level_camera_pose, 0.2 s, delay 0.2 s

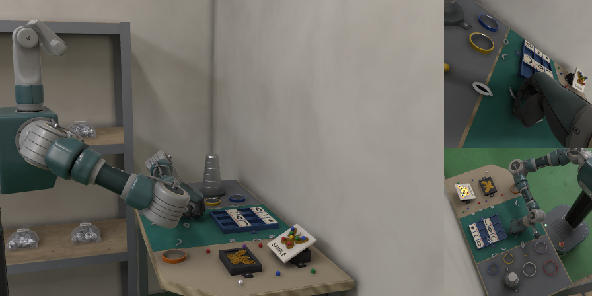R -93 576 1492, 0 100 -1, 100 0 6, 0, tips 18 38 106, 19 53 108, 6 44 74, -10 40 66, -21 39 59. Base. Camera 573, 0 22 98, 100 -1 0
R477644623500600499600500506000t500500500i500500500m500500500r500500500l500500500 B500500500

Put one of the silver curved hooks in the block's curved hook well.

R478637623516598514598483505000t500502499i500497499m500500495r500500496l500501496
